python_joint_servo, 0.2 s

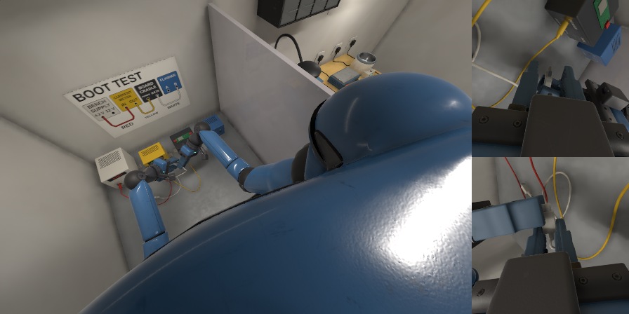R joints -8 17 80 48 -95 -10, 514 9 110, -10 73 -68, 35 -61 -71, 16. L joints -8 3 101 34 -74 38, 538 33 120, 38 -59 -71, 35 -62 71, 32. Torso joints 733. Base. Camera 84 -36 839, 38 -26 -89, -56 -83 0
right.servo_j([-0.135, 0.291, 1.401, 0.830, -1.651, -0.182])
right.gripper.move(0.016)
left.servo_j([-0.134, 0.059, 1.759, 0.592, -1.296, 0.657])
left.gripper.move(0.032)
torso.move(0.733)
base.move(0.000, 0.000, 0.000)

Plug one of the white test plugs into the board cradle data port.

right.servo_j([-0.135, 0.287, 1.414, 0.802, -1.648, -0.165])
right.gripper.move(0.000)
left.servo_j([-0.094, 0.038, 1.847, 0.594, -1.386, 0.615])
left.gripper.move(0.034)
